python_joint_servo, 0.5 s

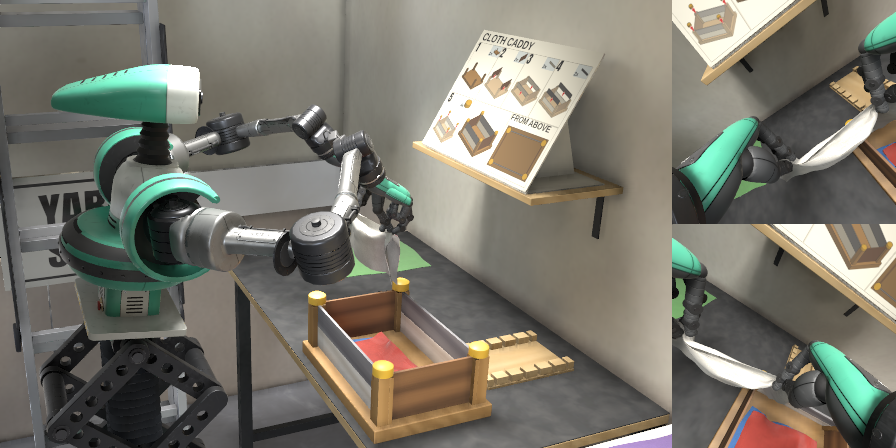R joints 103 55 -76 116 -107 83 -117, 506 -138 1081, -3 12 -99, 100 0 -3, 0, tips 12 54 117, 22 41 122, 5 62 122, -10 43 56, -22 42 51. L joints 103 35 -76 109 67 -89 74, 506 27 1082, -3 -11 -99, -100 1 2, 0, tips 12 -39 125, 24 -49 125, 6 -56 124, -10 -44 55, -22 -42 50. Torso joints 243. Base. Camera -215 -1569 1660, 37 87 -34, 92 -38 2
right.servo_j([1.793, 0.955, -1.330, 2.020, -1.874, 1.442, -2.042])
right.gripper.move(0.000)
right.move_thumb(0.012, 0.054, 0.117)
right.move_index(0.022, 0.041, 0.122)
right.move_middle(0.005, 0.062, 0.122)
right.move_ring(-0.010, 0.043, 0.056)
right.move_little(-0.022, 0.042, 0.051)
left.servo_j([1.791, 0.608, -1.333, 1.904, 1.170, -1.547, 1.288])
left.gripper.move(0.000)
left.move_thumb(0.012, -0.039, 0.125)
left.move_index(0.024, -0.049, 0.125)
left.move_middle(0.006, -0.056, 0.124)
left.move_ring(-0.010, -0.044, 0.055)
left.move_little(-0.022, -0.042, 0.050)
torso.move(0.243)
base.move(0.000, 0.000, 0.000)

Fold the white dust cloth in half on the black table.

right.servo_j([1.777, 1.175, -1.278, 2.125, -1.775, 1.429, -2.154])
right.move_thumb(0.019, 0.071, 0.106)
right.move_index(0.017, 0.029, 0.115)
right.move_middle(0.005, 0.053, 0.118)
right.move_ring(-0.011, 0.042, 0.056)
left.servo_j([1.835, 0.446, -1.356, 1.891, 1.181, -1.608, 1.430])
left.move_thumb(0.017, -0.062, 0.117)
left.move_index(0.021, -0.037, 0.121)
left.move_middle(0.006, -0.049, 0.121)
left.move_ring(-0.010, -0.043, 0.055)
left.move_little(-0.022, -0.042, 0.051)
torso.move(0.242)
